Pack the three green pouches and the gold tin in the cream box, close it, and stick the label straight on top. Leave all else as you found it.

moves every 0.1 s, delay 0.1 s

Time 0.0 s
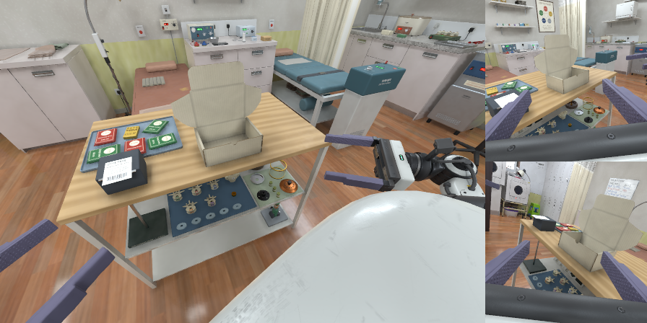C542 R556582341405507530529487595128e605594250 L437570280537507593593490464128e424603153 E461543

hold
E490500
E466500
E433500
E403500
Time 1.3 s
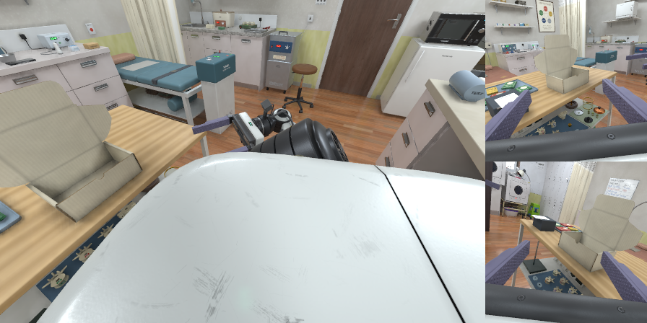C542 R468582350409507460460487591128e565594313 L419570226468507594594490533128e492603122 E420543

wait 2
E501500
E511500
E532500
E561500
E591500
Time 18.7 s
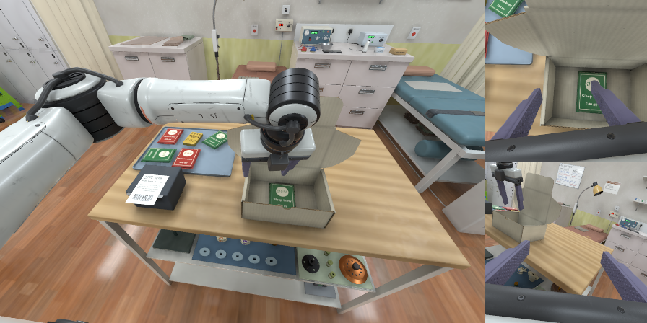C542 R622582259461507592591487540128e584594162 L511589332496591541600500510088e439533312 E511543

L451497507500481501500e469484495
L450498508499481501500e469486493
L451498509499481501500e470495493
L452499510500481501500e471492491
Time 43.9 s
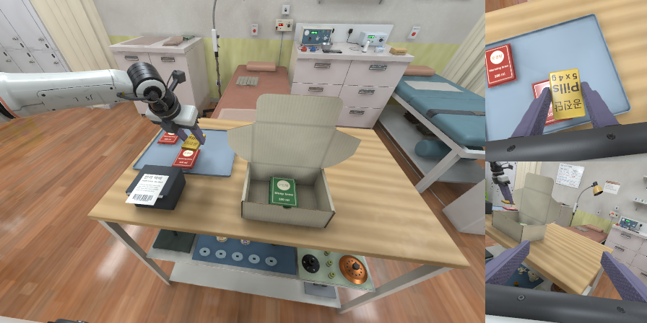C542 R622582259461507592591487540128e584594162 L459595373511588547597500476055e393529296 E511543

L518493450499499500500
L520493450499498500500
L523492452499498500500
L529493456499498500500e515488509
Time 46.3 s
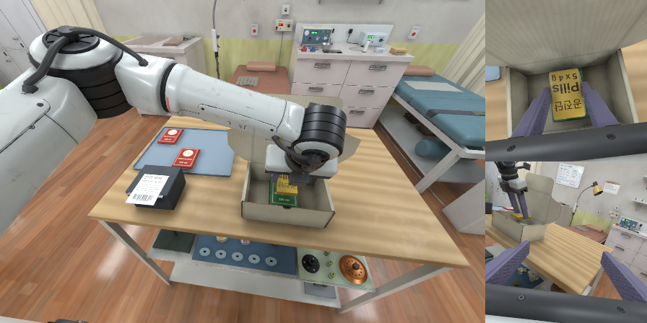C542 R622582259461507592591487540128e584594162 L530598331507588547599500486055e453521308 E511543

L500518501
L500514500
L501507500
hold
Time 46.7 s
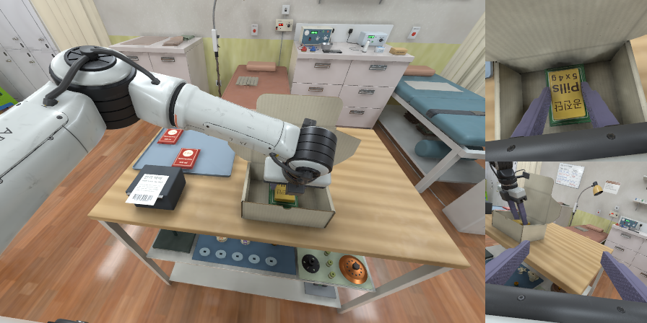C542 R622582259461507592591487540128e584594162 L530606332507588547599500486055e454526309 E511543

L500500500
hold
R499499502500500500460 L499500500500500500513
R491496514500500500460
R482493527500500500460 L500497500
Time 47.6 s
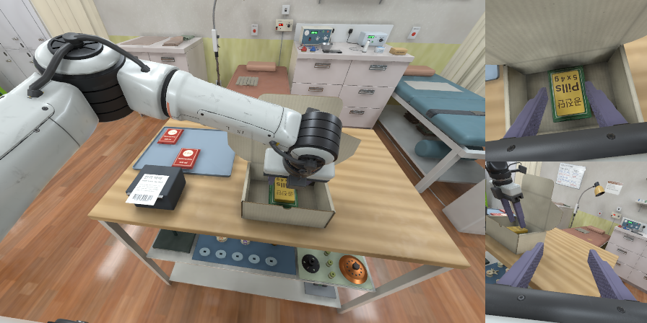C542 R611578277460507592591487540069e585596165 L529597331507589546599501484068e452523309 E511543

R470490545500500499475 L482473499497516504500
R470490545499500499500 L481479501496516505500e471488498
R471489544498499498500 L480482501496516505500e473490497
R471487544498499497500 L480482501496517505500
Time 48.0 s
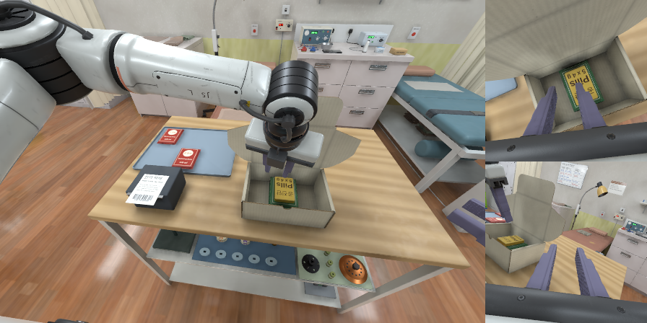C542 R597573297460508591590486541034e593597172 L521586330511591539592505461035e440517308 E511543

R471485543496498495500 L480482501496517505500
R471484542494496494500 L480483502496517505500
R472484539492494491500 L480483502497517505500
R475486535491494489500 L480483502497516505500
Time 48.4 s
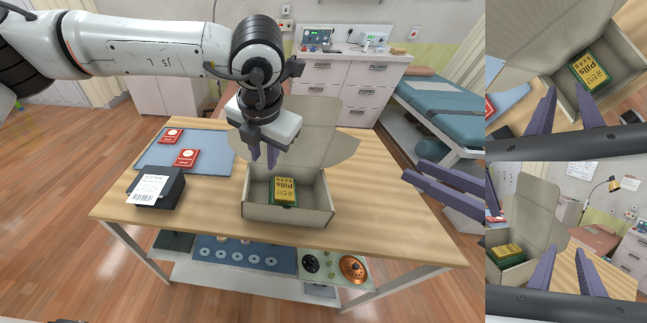C542 R584567316456518588587482547034e613587185 L512578331514594531578509438035e429514307 E511543

R484490524492495490500e539442536 L485487501497512504500
R492495513494496493500e523453521 L490491500498508503500
R495497509495497495500 L492493500499507502500
R496498508496498495500e510469515 L492493501499507502500
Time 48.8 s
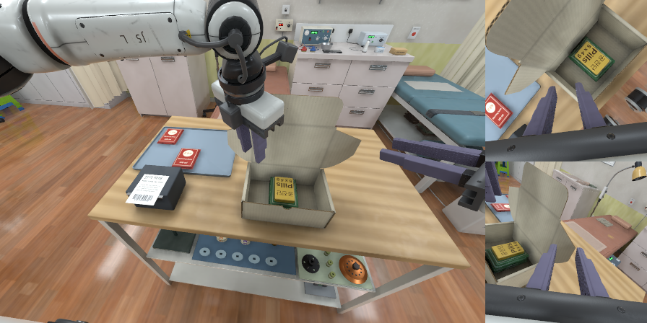C542 R577563325453533582580477556034e631564200 L506573331514596525566510425035e423514305 E511543

R496497508496497494500e506485517 L492494501498507502500
R496497509494497494500e501504527 L492493502498508503500
R495497510493496493500e496519538 L491491503498509503500
R493498510493495492500e493522543 L490491503498510503500
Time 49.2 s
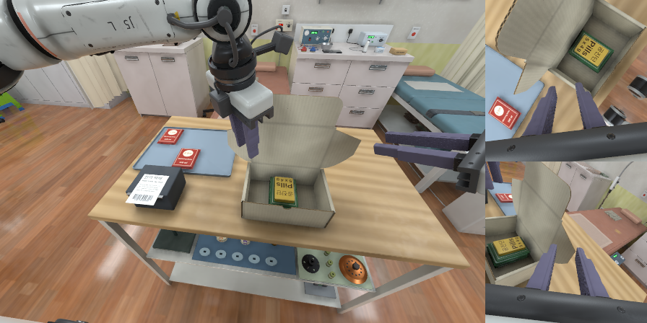C542 R575562329453544576575475561034e634557209 L502570332513597521556511418035e420514305 E511543

R492498511492494490500e491514548 L489490506497512503500
R492497511490493488500 L488489508496515504500
R493498511489492487500 L489490511496517505500
R494499510489492486500e488484548 L492492513497517505500
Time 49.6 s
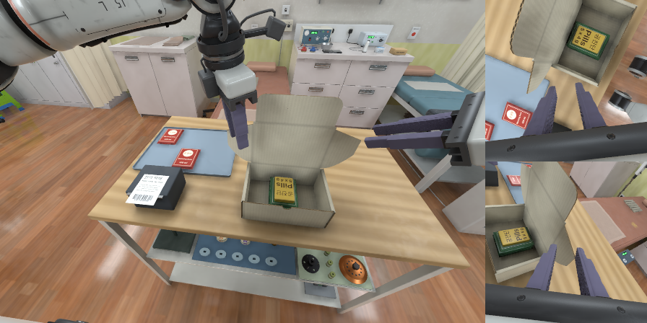C542 R572561333454561564564473572034e630563230 L497565335511598514537509408035e419513304 E511543

R495499509489492486500 L495493515497517505500
R496499508489492487500 L496494517497517505500
R496500507489492487500 L499496521497517505500
R496500506489492487500 L502497523497517505500
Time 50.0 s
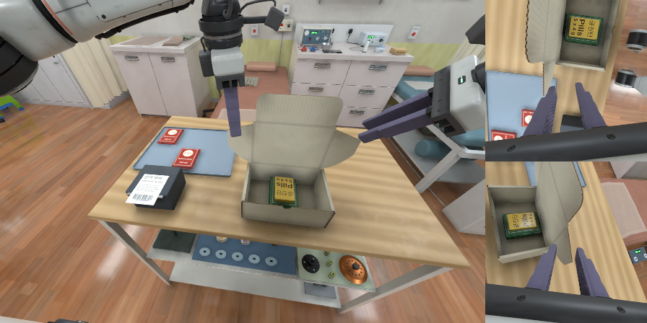C542 R570561337461580546549475584034e623555251 L495562342507600506512505401035e424513306 E511543

R497500506489492487500 L503498523497516505500
R498500506489492487500e480470527 L504500523498515504500
R498500506489492486500 L503501516499510503500
R498500505490493486500e480464519 L501500506e509500500
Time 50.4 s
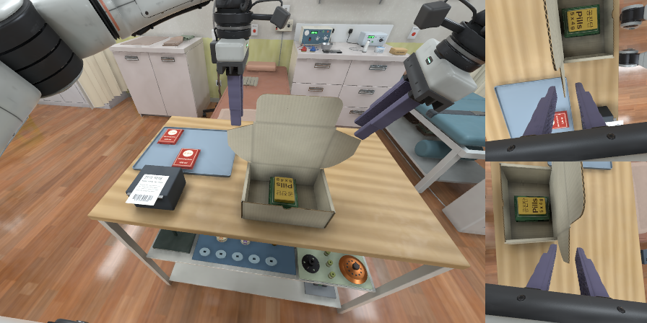C542 R568561340473593527533483593034e614544265 L496562352501600500488500401035e437514307 E511543

R498501505490493487500e479462516 Le501499499
R499499505489492487500e473464516
R499500505489492488500e470470515
R500500505491493489500e470475514
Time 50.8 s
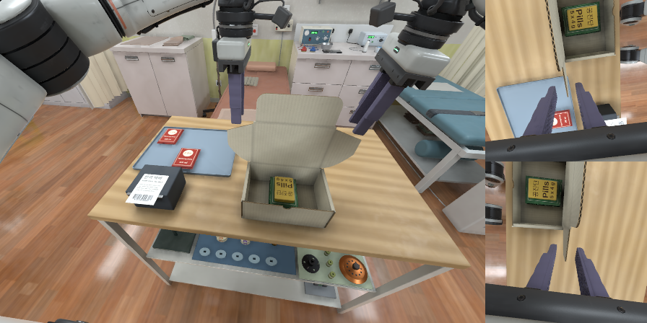C542 R568561342491599508519494598034e603528274 L497561352500600501487501401035e439513307 E511543

R501500503494496492500e478485509
R500500501
R500500500500500499500
hold
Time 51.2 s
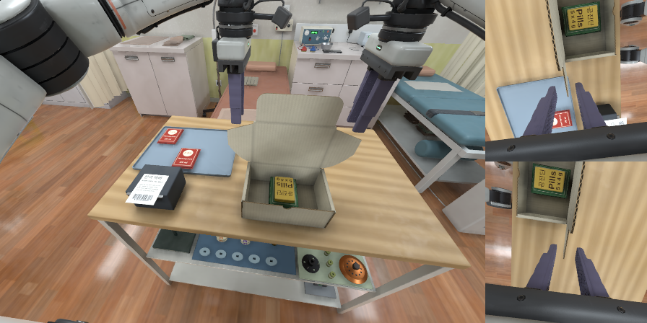C542 R568561343500600500513500599034e594521278 L496561352500600501487501401035e439513307 E511543

hold
R499506500 L500506501
R500514500e506502498 L500514502499501500500
R500519500e507500497 L500519502
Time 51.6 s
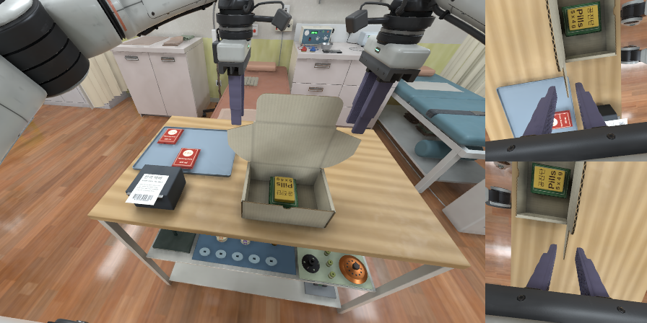C542 R567563343500600500513500599034e594522278 L497563353500600501487501401035e439514308 E511543

R499518500e506498496 L500518501
R500516500500501501500e505502498 L499517500
R500515500e504505500 L500515500
R500512500 L500511500
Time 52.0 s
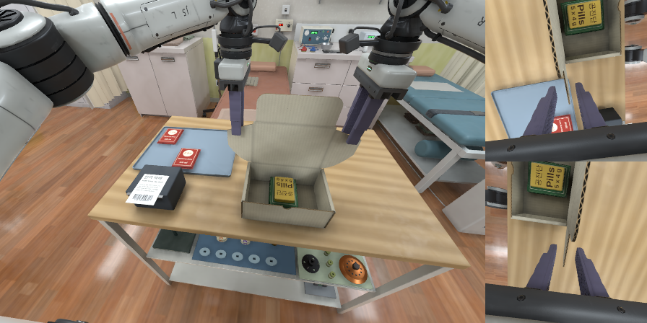C542 R568571343500600500514500599034e597522276 L496571353500600500486500401035e438518309 E511543

hold
hold
R500500500500500500466 L500499500500500500466
R500500500
hold
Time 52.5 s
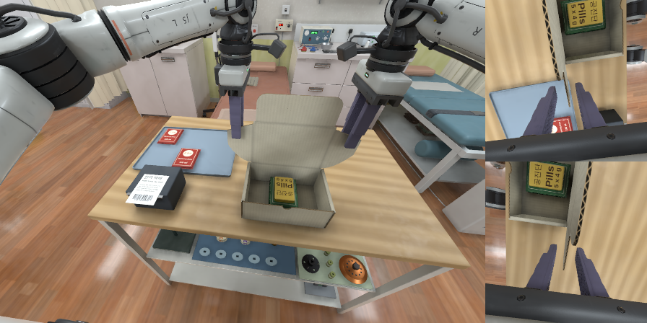C542 R567573343500600500514500599034e598523276 L496573353500600500486500401035e437519309 E511543

hold
hold
hold
hold
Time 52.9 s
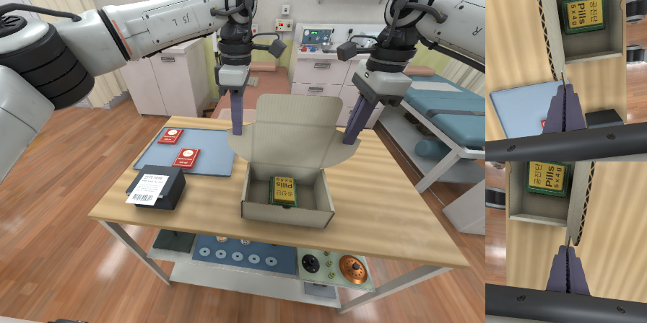C542 R567573343500600500514500599002e598523276 L496573353500600500486500401002e437519309 E511543

hold
R499500498500507500500 L500500498500493500500
R499500495500515500500 L500500495500485500500
R498500494500518500500 L501500493500482500500
R497500494500518500500 L501500493500482500500
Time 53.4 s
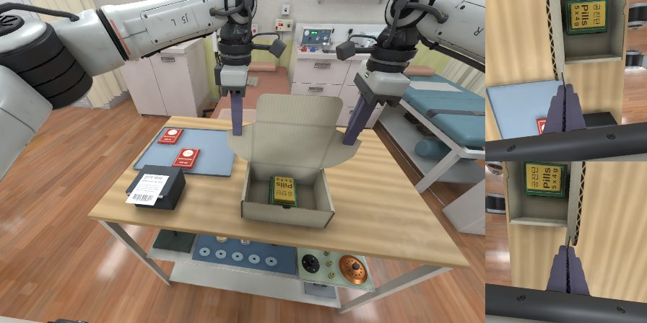C542 R567573342500600500525500597002e599523276 L496573352500600500497500400002e436519309 E511543

R497500493501518500500 L501500493501481500500
R496500493501519500500 L502500493501481500500
R496500494500519500500 L502500493500481500500
R495500494500519500500 L503500493500481500500
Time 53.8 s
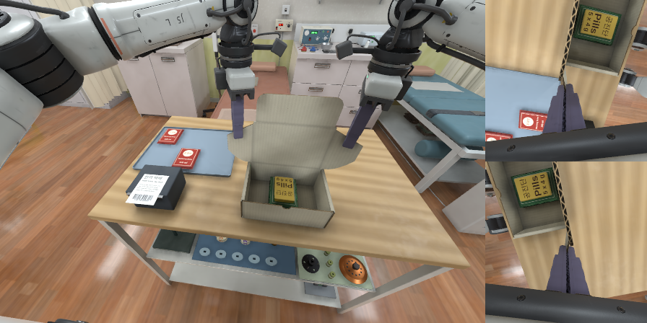C542 R566573339500600501551499586002e601523274 L497573349500600501525501403002e434518309 E511543

R495500494500519500500 L503501493501481500500
R494500494501518500500 L504501493501481499500
R494500495501518500500 L504501494500481499500
R493500495500518500500 L504500494500482499500
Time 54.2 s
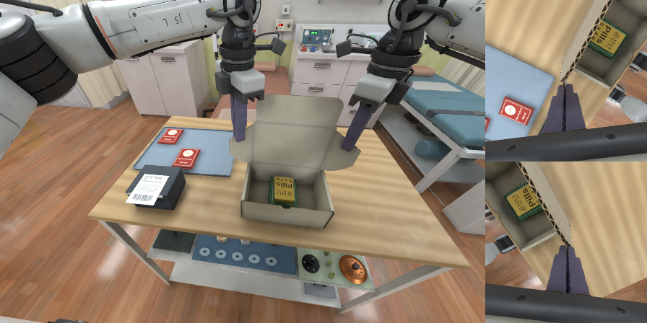C542 R564573336500600502573498568002e603523273 L498573346500600502551502414002e433517308 E511543

R493500496501519501500 L505501494501482499500
R493501496501519501500 L505501494501481499500
R493501496502518501500 L505501494502481499500
R492501496502518501500 L505501495502482499500
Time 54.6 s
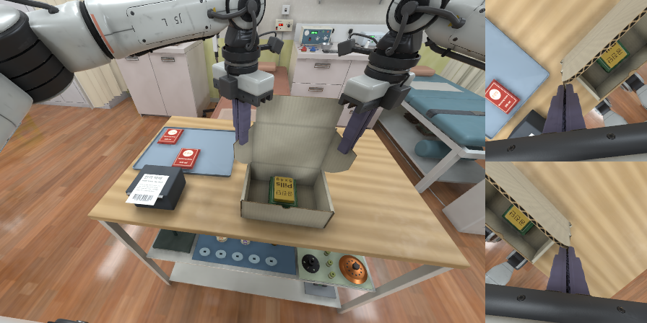C542 R562573334500600504590498544002e604523272 L499573343501600504573502432002e432516308 E511543

R492501496502518501500 L506501495502482498500
R492501497502518501500 L506501495502481498500e500494498
R492501497503518501500 L506501495503482498500e500494498
R492502496504518501500 L506502495504482498500e499494498
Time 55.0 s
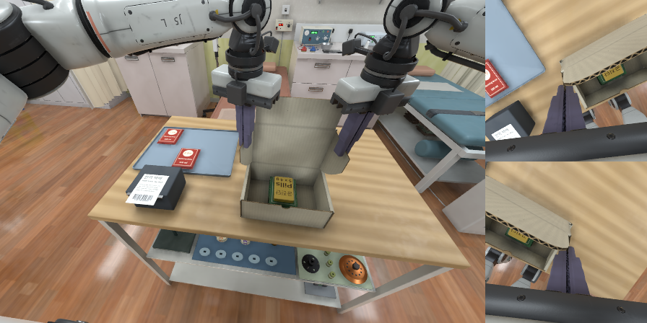C542 R559573332501600507598498518002e605522271 L502573340501600507589502455002e432514307 E511543

R492502495505517502500 L506502494505482497500
R492503495506516502500 L506503493506483497500
R492505494509515502500 L505504492508485496500
R492506492511514502500 L504506491511486495500
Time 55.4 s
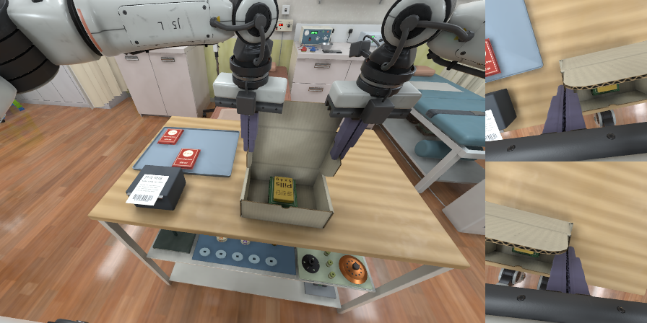C542 R556575330502599515600499491002e607522269 L504575338502599514598501481002e431512306 E511543

R494509490514510501500 L503508489513490495500
R495511489516506500500e515502485 L501510488516494496500
R497512488517503499500e514503485 L499512487517497497500
R498513488517500498500 L499513488517500498500
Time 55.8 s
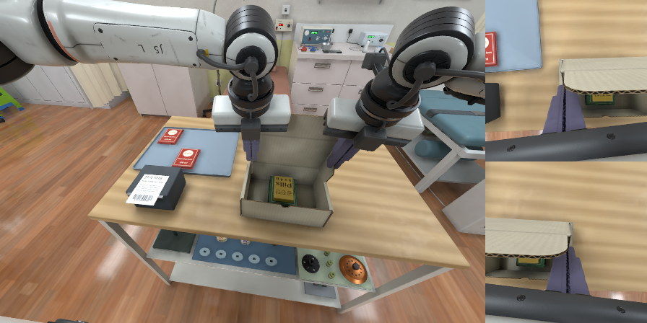C542 R553578326505593536597504475002e614523263 L505578333505593535600496496002e427509304 E511543

R499515488516498497500 L498514490517502499500
R500515489516497496500 L497514490517503500500
R500514490514495495500 L497513492516503502500
R501513492512495495522 L497511494513504502500
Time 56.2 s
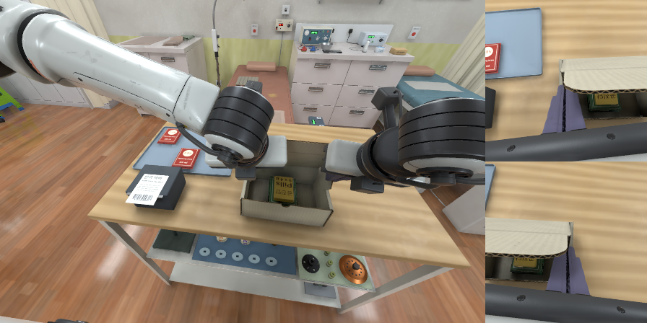C542 R553584321509580560597505478002e619527258 L504584328509580559600494493002e428508304 E511543

R500508495506497497500 L499506497507503502500e510499501
R499503498501499499500 L499502499502501501500e505497499
hold
hold
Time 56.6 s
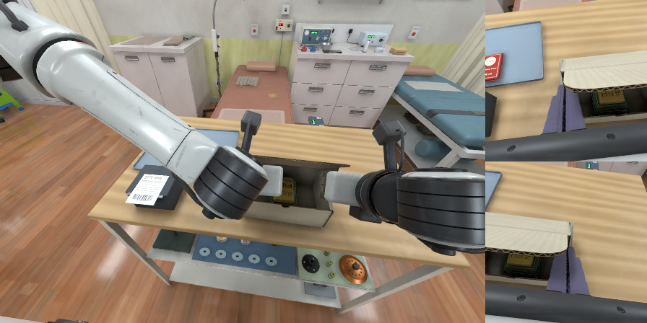C542 R553587319510571569598502483003e620530258 L503587326510572569599497488002e433508305 E511543

hold
R501498499
R499489489498500503500
R499481480496500507500
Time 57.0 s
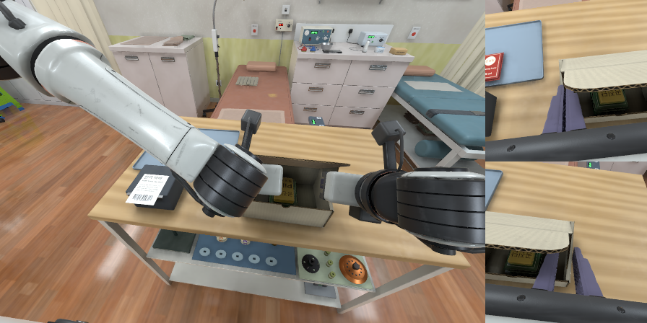C542 R553587319510572569599503483024e620530258 L503587326510572568599497488002e433507304 E511543

R507481479494500512500
R515486483492500515510
R518491488492500517500
R516493492492500517500
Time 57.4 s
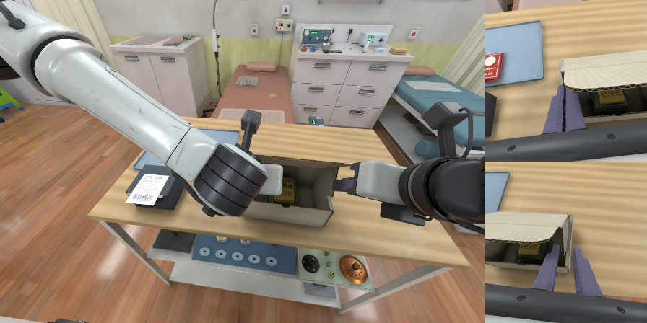C542 R556580311498578562597517482024e628529243 L503587326510572568599497488002e433507305 E511543

R512494495491500517500
R507495497491500517500
R503495498492500517500
R501495499492500517500
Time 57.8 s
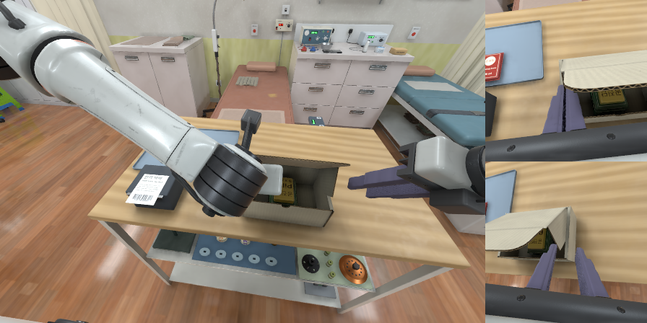C542 R561577308476582552589539479034e634533225 L503587326510572568599497488002e433507304 E511543

R500495500491500517500
R500495500491500517500
R500495500492500516500
R499495500492500516500
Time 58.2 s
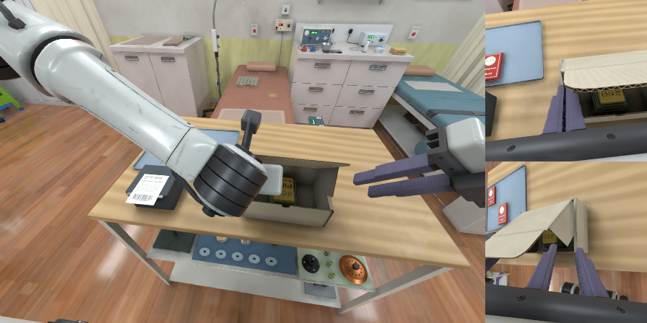C542 R561574308455579541577558472034e635536220 L503587326510572568599497488002e433507304 E511543

R499494500492500517500
R499494500491500517500
R499494500491500517500e499501501
R498495501492500517500e500502502
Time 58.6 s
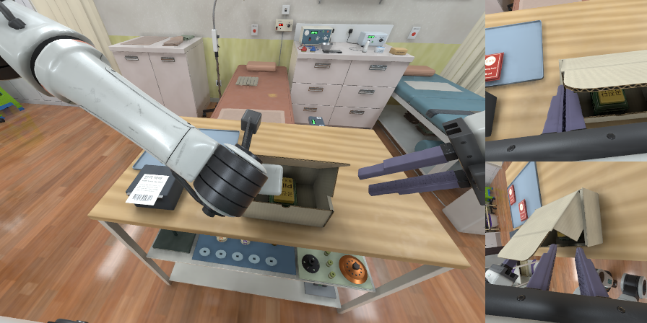C542 R561572308436570532560572464034e635538219 L503587326510572568599498488002e433507304 E511543

R498494501492500517500e499503504
R497495500491500516500
R497495501492500516500
R497495501492500517500
